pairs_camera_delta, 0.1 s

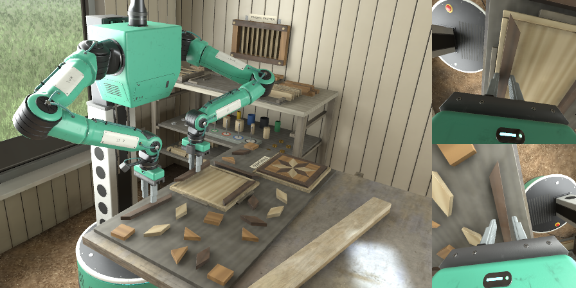R -237 187 1396, -5 92 40, -75 -30 59, 35. L -86 97 1614, -6 92 39, 83 27 -50, 22. Base. Camera 1511, 5 -92 -39

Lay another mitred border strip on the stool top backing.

L: position x=+0 y=+7 z=+1 rotation rx=+0.3 ry=-0.3 rz=-0.6 grip=-6 | base forward=+0 left=+0 turn_left=+0.0
